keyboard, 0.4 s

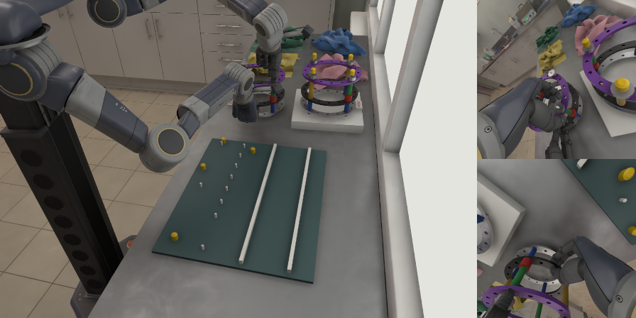R 27 588 1034, 19 31 93, -6 95 -30, 0, tips 15 39 123, 23 54 125, 6 53 126, -10 43 56, -22 42 51. L 89 500 1053, 0 100 0, -5 0 -100, 35, tips 15 -22 124, 24 -72 125, 6 -72 125, -10 -40 66, -22 -39 59. Base. Camera 641, -3 62 79, 100 4 0

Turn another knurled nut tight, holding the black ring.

L> x16 thumb 0 -5 0 index 0 7 0 middle 0 6 0
